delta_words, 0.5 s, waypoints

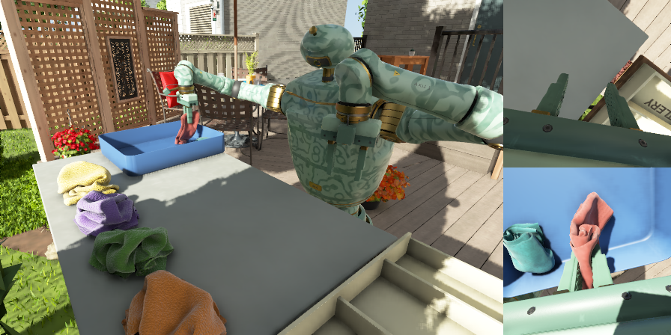R -282 318 1291, -1 100 3, -62 -3 78, 13. L 208 260 591, 0 100 0, 86 0 -51, 50. Base. Camera 1232, 0 39 92, 100 -1 0

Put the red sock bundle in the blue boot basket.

R right 34 down 39 near 37 tipnear 6 tipright 4 close 3 L right 0 B500500500
